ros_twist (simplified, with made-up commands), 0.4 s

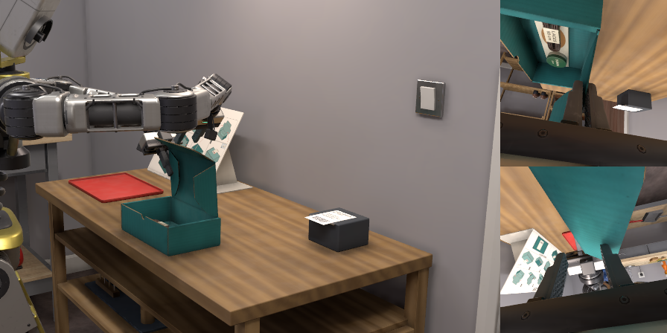R 489 29 1067, -11 70 -71, -99 -16 0, 45. L 484 133 955, 11 -66 -74, 99 14 1, 5. Base. Camera -173 -1682 1423, 43 87 -23, 90 -44 1

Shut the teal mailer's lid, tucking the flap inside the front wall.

right_twist: {linear: {x: 0.005, y: 0.001, z: -0.082}, angular: {x: 0.00, y: 0.00, z: 0.00}}
right_gripper: {position: 0.045}
left_twist: {linear: {x: 0.000, y: 0.000, z: 0.000}, angular: {x: 0.00, y: 0.00, z: 0.00}}
left_gripper: {position: 0.001}
cmd_vel: {linear: {x: 0.000, y: 0.000}, angular: {z: 0.000}}
